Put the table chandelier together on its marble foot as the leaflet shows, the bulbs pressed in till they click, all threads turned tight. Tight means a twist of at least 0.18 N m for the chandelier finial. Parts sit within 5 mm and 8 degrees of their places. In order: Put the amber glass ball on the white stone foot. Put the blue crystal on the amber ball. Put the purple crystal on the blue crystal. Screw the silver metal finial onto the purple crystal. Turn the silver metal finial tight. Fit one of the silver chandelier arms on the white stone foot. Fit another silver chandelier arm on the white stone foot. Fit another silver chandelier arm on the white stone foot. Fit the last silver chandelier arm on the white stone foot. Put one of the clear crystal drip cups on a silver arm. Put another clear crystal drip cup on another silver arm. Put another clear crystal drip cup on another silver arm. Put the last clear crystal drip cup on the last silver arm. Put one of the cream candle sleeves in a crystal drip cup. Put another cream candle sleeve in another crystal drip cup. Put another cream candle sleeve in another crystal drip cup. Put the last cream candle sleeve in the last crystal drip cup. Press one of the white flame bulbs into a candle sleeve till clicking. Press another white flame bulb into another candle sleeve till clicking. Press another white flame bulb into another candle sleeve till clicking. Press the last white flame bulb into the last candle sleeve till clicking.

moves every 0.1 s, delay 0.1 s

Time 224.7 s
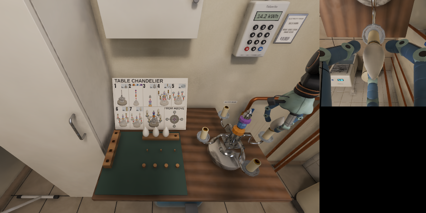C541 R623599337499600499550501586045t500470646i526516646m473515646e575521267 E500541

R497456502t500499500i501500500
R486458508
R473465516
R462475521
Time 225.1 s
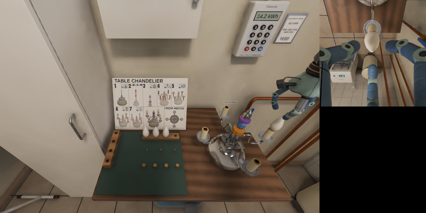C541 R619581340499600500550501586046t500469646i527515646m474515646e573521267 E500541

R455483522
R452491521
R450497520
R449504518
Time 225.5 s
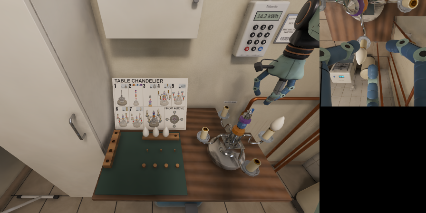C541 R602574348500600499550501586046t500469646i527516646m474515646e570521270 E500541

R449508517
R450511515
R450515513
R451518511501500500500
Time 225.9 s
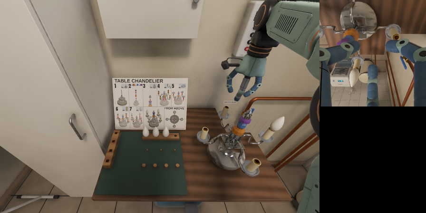C541 R577578357500600499550501586046t500469646i527516646m474515646e562522273 E500541

R451521510
R452524509
R454526508
R454528506
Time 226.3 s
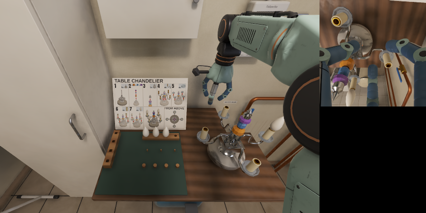C541 R556588361501600500550500586046t500469646i527516646m474515646e556524276 E500541

R455529504
R457532503
R458533502
R460535501500500500500
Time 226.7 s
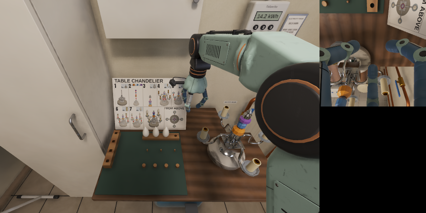C541 R537601363501600500550500586046t500469646i527516646m474515646e550527280 E500541

R462536500
R463540498
R468539498
R477532498
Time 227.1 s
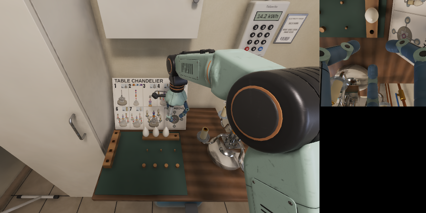C541 R520618363501600500550500587046t500469646i527516646m474515646e543532285 E500541

R486523499
R494513499
R499506499
hold
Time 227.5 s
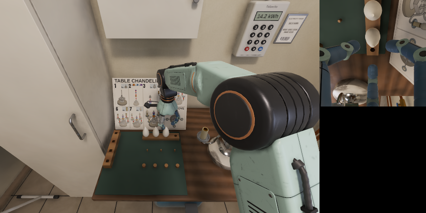C541 R515627363501600500550500587046t500469646i527516646m474515646e541534286 E500541

hold
hold
R500510500
R500520500
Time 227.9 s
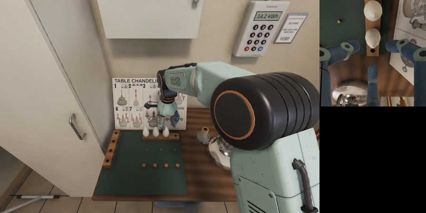C541 R515629363500600500550499587046t500469646i527516646m474515646e541534287 E500541

R500528500
R500531500
R500528500
R500523500
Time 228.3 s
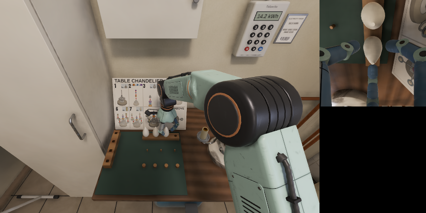C541 R515641363500600500550500587046t500469646i527516646m474515646e540538291 E500541

R500513500
hold
hold
R500500500t500504500i496498500m504498500
hold
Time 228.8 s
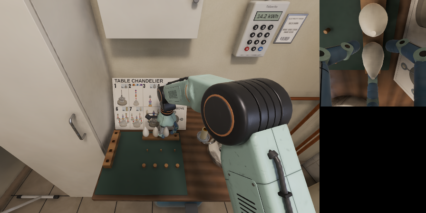C541 R515644363500600500550500587046t500469646i527516646m474515646e539539292 E500541

Rt500504500m504498500
Rt500504500i496498500m504497500
Rt500504500i496498500m504497500
Rt500504500i496498500m504497500
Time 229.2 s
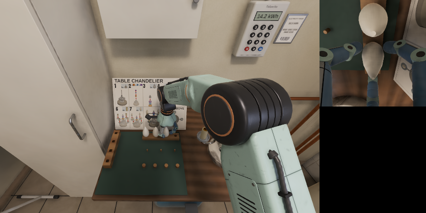C541 R515644363500600500550500587035t500474646i523513646m478513647e539539292 E500541

Rt500504500i496498500m504498500
Rt500503499i496497498m505497498
Rt500510496i487492494m514492493
Rt500516492i479488488m522488487
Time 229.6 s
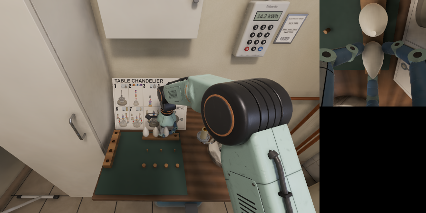C541 R515644363500600500550500587031t500477647i521512646m480511647e539539292 E500541

R500498500t500518491i478487487m522487486
R500488500i478488488m521488488
R502475500
R509463501
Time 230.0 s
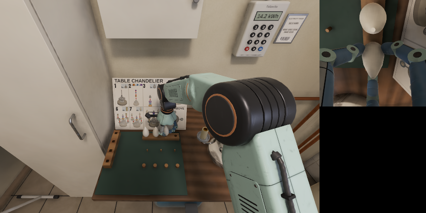C541 R515641363500600500550500587029t500478646i520511646m481511646e540538291 E500541

R518456503
R528457505
R536461506
R540465506
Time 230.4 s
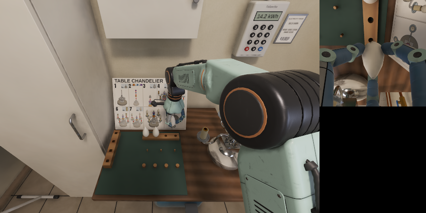C541 R527621364500600501550499587029t500478646i520512646m481511646e546531285 E500541

R542468507
R544470507499500499500
R545471507
R546473507
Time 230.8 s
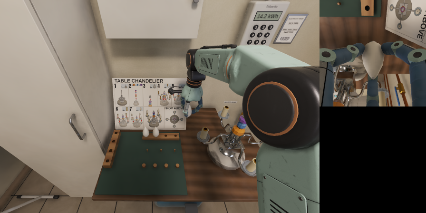C541 R546607367500600500550500587029t500478646i520512646m481511646e553529283 E500541

R547475507499500500500
R547476507
R548477508
R549480508
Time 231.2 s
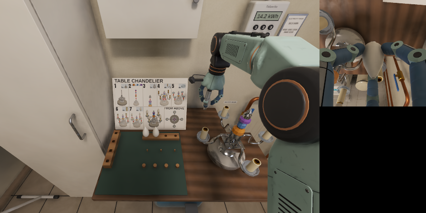C541 R567596370500600499550501586029t500478646i520512646m481511646e560531285 E500541

R548482507
R541488506
R532493505
R522500504499500499500
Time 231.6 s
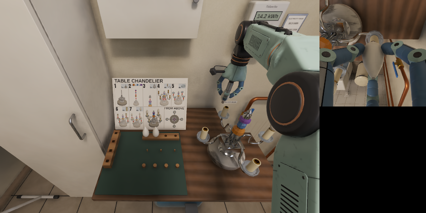C541 R583590372500600499550501586029t500478646i520512646m481511646e566534288 E500541

R515504503
R509505502
R504505500
hold
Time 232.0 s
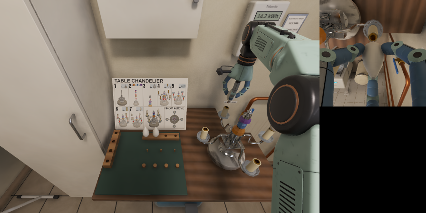C541 R589592373501600498550502586029t500478646i520512646m481511646e570537291 E500541

R499502500
hold
hold
hold
R500504500
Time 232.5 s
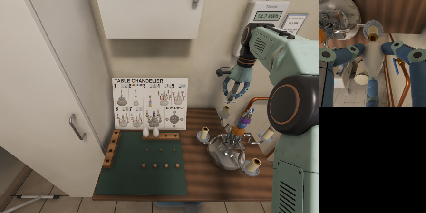C541 R589592373501600498550501586029t500478646i520512646m481511646e569537291 E500541

R500509500
R500511500501500501500
R500511500
R501511500
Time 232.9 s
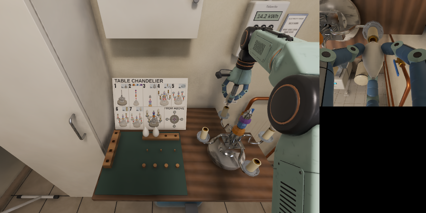C541 R589596373500600499550501586029t500478646i520512646m481511646e569536290 E500541

R500510500
R500506500
hold
hold
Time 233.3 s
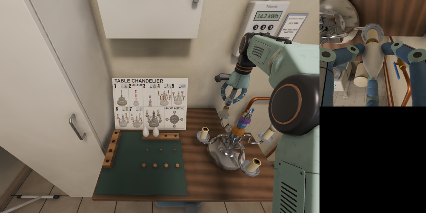C541 R589600373500600499550501586029t500478646i520512646m481511646e569536290 E500541

hold
R500503500
R500507500
R500508501499500500500
R500508501
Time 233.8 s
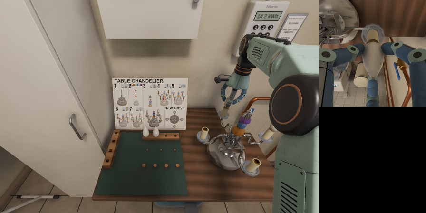C541 R589601373500600499550501586029t500478646i520512646m481511646e569536290 E500541

R500509501499500500500
R500510500498500500500
R500511500
R501511500
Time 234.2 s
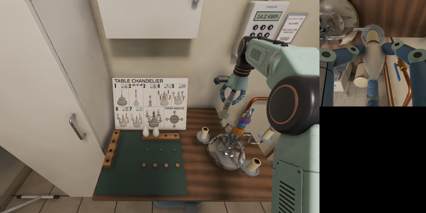C541 R589603374500600497550502586028t500479645i520512646m482511646e570538292 E500541

hold
hold
R500505499
R500500498500500500500
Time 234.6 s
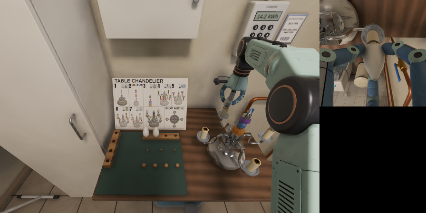C541 R589603374500600497550502586028t500479645i520512646m482512646e570538292 E500541

R500497498501500500500
R500495498
hold
hold
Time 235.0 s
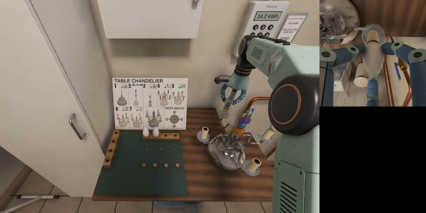C541 R589601373500600498550502586029t500478645i520512646m481511646e569537290 E500541

hold
R500499500
hold
R500501499501500500500
R500502499t500512495i484490492m516491492
R500502498501500500500t500504499i494497498m506497498
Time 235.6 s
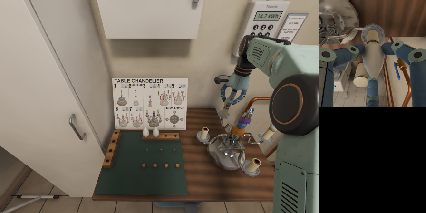C541 R589601373500600499550501586029t500478645i520512646m481511646e569536290 E500541

Rt500499500i501500500m499500500
Rt500497500i502501500m497501500
Rt500495500i503502500m496502500
hold
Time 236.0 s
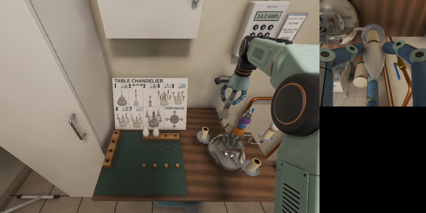C541 R589602373500600500550500586035t500475646i523514646m479513646e569535289 E500541

Rt500498500i502501500m498501500
Rt500499500m498501500
R500498500t500498500m498501500
R500489500i501500500m498501500
R500477501t500498501m498501500
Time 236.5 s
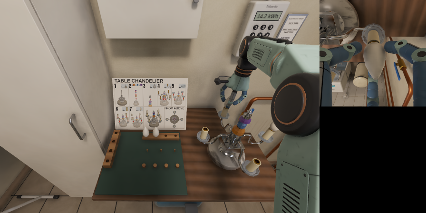C541 R589601373500600500550500586041t500472646i525515646m476514646e569535289 E500541

R500465500
R498460499t500498500i502501500m498501500
R489466494t500498500
R478479488
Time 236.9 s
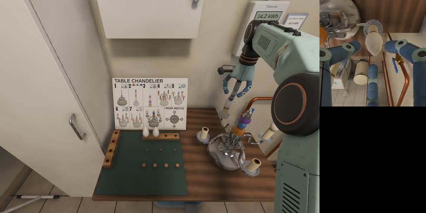C541 R588586372500600500550500586044t500470646i526515646m474515646e569535288 E500541

R465493483
R457504482
R453511483
R453515485
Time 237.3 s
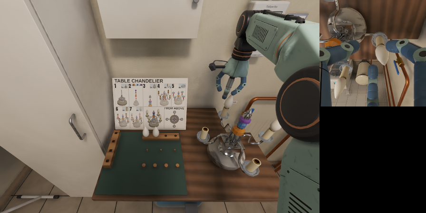C541 R572584365500600500550500586046t500469646i527516646m473516646e561526279 E500541

R453518487
R453520489
R453521492
R453522494
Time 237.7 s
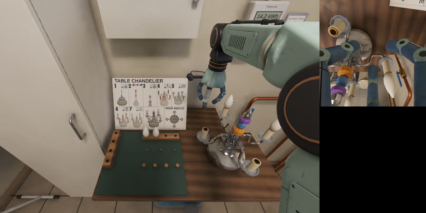C541 R552593360501600500550500586046t500469646i527516646m473516646e555523274 E500541

R453524496
R454525497
R455526499
R455526501
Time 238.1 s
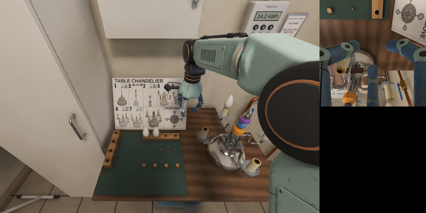C541 R531603359501600500550500586046t500469646i527516646m473516646e548525277 E500541

R456527503
R457528504501500500500
R459530506
R462530507
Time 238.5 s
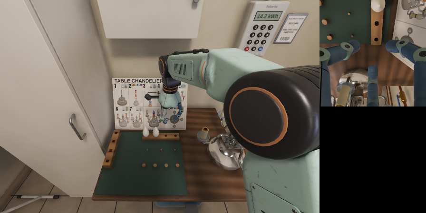C541 R512615360501600500550499587046t500469646i527516646m473516646e540532283 E500541

R472527506
R484520504
R493512502
R498506501
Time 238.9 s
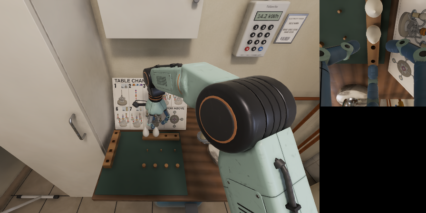C541 R502626363501600501550499586046t500469646i527516646m473516646e535537288 E500541

hold
hold
hold
R501510500
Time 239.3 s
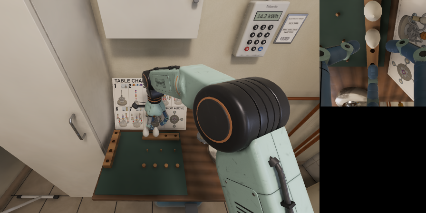C541 R501627363500600501550499587046t500469646i527516646m473516646e535537288 E500541

R501521500
R500528500
R500530500
R500528500
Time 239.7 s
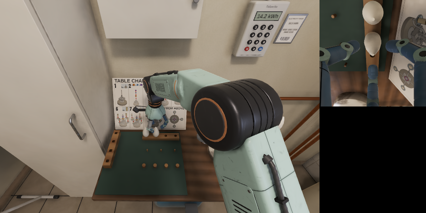C541 R501636363500600501550499587046t500469646i527516646m473516646e534540291 E500541

R500523500
R500514500
hold
hold
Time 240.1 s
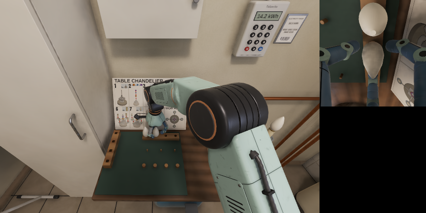C541 R501644363500600501550499587046t500469646i527516646m473516646e533543293 E500541

Rt500504500i496498500m503498500
hold
Rt500504500i496498500m503498500
Rt500504500i496497500m503498500
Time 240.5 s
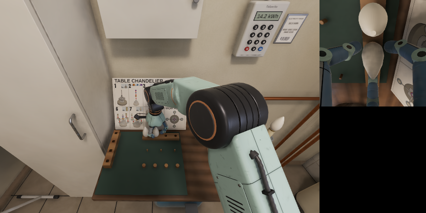C541 R501644363500600501550499587039t500473646i524514646m476514646e533542293 E500541

Rt500504500i496497500m503498500
Rt500504500i496498500m503498500
Rt500504500i496498500m503498500
Rt500499500i500501500m504498500
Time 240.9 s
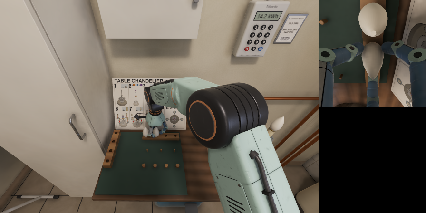C541 R501644363500600501550499587033t500476647i521512647m478513646e533542293 E500541

Rt500506498i492495497m507496497
Rt500513494i483490491m516491492
R500498500t500516493i480488489m518489490
R500487500t500513495i484490492m514492493
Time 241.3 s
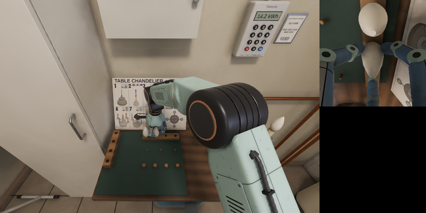C541 R501644363500600501550499587029t500477646i519511646m480512646e533542293 E500541

R501474498t500512495
R508464490
R515460481i484490492m515491493
R523461473t500514494i483489491m516491492
